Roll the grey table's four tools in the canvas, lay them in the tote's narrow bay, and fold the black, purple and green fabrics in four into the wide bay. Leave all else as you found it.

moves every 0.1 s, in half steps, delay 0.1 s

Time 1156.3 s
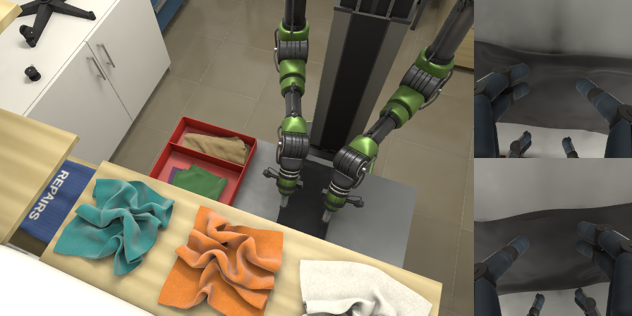C561 R525781371509600501536496593054t500464645i512535646m488535647e529714473 L555781359494600507464504407053t500536645i512465646m488465646e624714435

R506514501 L502516502502500502500
R508518499498500498500 L502518500
R508522499 L502522500502500502500
R508524499 L502522502
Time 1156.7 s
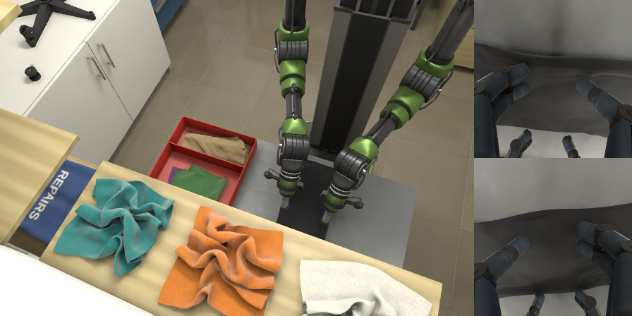C561 R526784371510600500536496593054t500464645i512535646m488535647e529714473 L555784360493599507464504407053t500536645i512465646m488465646e624714435

R504522501 L502522502
R504522503 L502522502
R502518502 L502518502
R502514502 L500514502
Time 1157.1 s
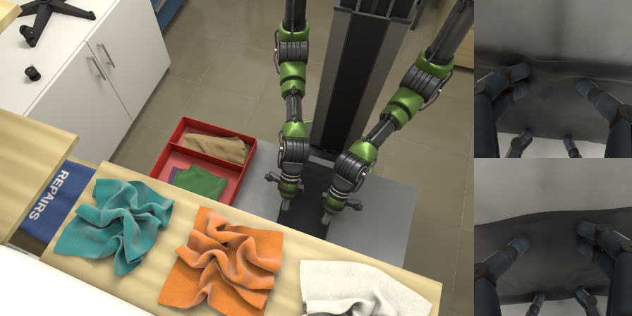C561 R527788371510599500536496593054t500464645i512535646m488535647e529714472 L555788360493599508464505407053t500536645i512465646m488465646e623714434

hold
R500506502 L502508502
Rt500500501
R500506502 Lt500502501
